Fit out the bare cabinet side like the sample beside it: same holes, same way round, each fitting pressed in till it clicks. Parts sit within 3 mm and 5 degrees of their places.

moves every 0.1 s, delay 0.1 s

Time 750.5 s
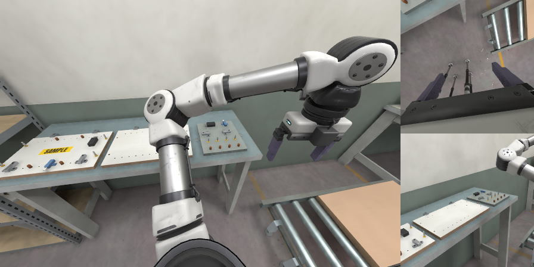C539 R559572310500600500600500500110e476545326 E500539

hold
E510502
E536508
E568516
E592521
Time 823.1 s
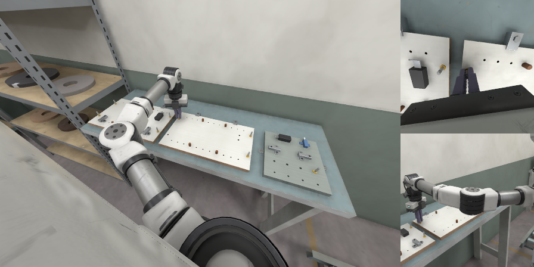C546 R468622398500600500600500500006e445571311 E528546

hold
hold
hold
R500505500
R500510500
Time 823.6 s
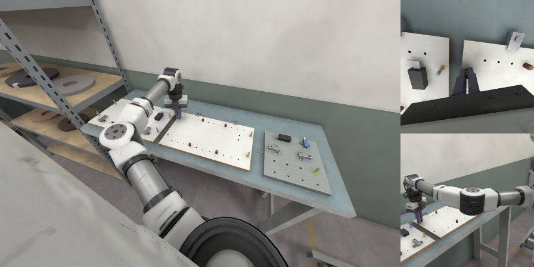C546 R468622398500600500600500500006e445571311 E528546

R500514500
R500518500
R500519500
hold
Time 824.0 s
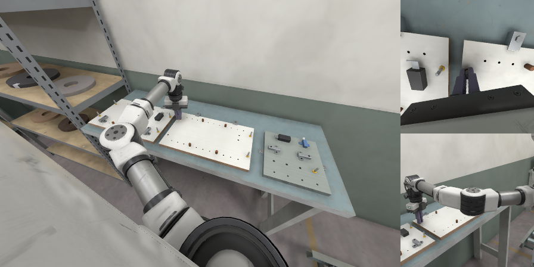C545 R468623399500600501600500500006e444572311 E528546

hold
R500511500
R500504500
R500501500
R500498500
hold
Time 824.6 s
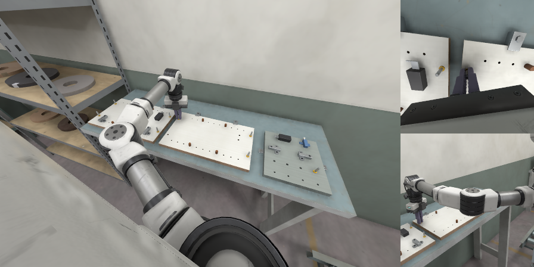C546 R468623398500600500600500500006e444572310 E528546

hold
R500498500500500500514
hold
hold
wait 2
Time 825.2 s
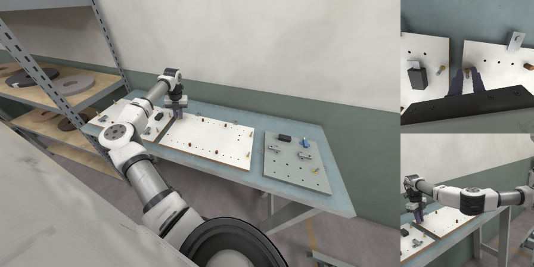C546 R468622398500600500600500500020e444571311 E528546

hold
R500497500
R500490500
R501483499
R502479499
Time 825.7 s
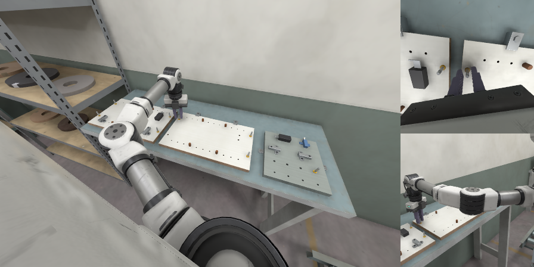C546 R468621398500600500600500500020e445571311 E528546

R506482496
R514490492
R524497486
R533500481
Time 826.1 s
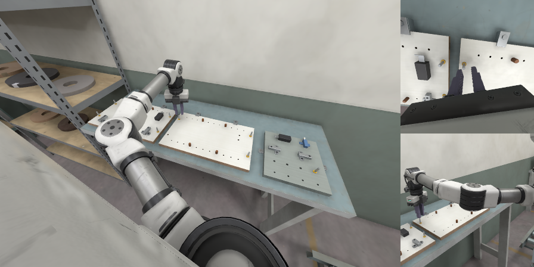C546 R471614396500600500600500500020e445567310 E528546

R541500477
R546500474
R549500472e500502500
R549500472e504504505
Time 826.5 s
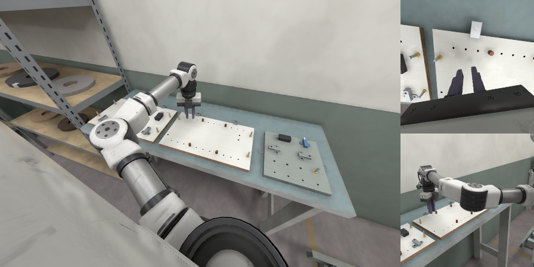C546 R488614387500600501600500500020e443566308 E528546

R549500473e507501507
R549500473
R548500472
R548500472
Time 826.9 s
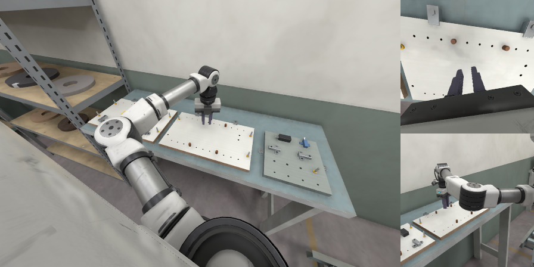C546 R511613373500600501600500500020e446566312 E528546

R549500472
R549500473
R549500473499500500500
R549500472
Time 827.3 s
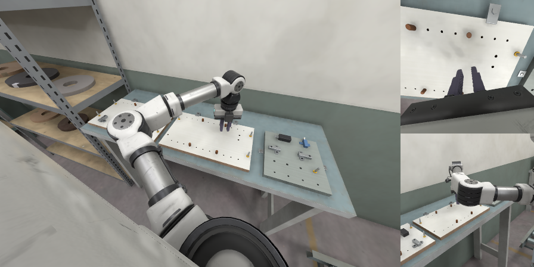C546 R529613363500600501600500500020e452565316 E528546

R549501472
R548500473
R548500473
R549500472
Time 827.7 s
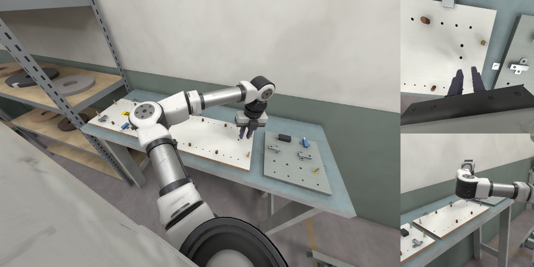C546 R550613351499600500600501500020e464563323 E528546

R549500472
R548500472
R548500473
R549500473
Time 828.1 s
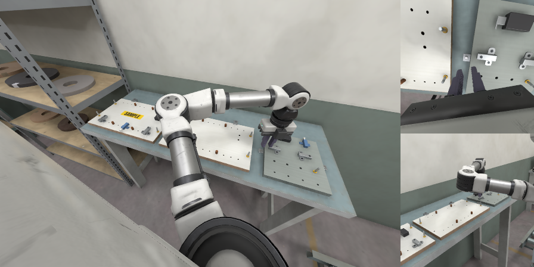C546 R570613339500600500600500500020e481561329 E528546

R549500472
R548500472
R547500473
R544500475
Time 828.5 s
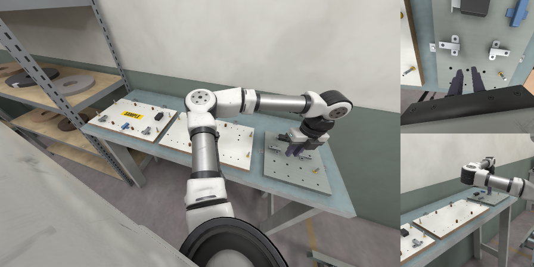C546 R591614327500600500600500500020e501559333 E528546

R538500478
R530500483
R522503488
R514508492
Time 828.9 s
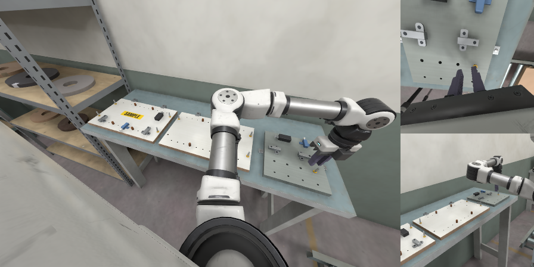C546 R607614317500600500600500500020e518559332 E528546

R507513496
R503516499
R500516500
R499513500
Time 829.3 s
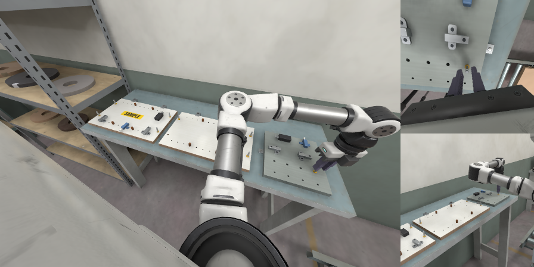C546 R612619315500600500600500500020e522562332 E528546

R500509500
R500505500
R500502500
hold
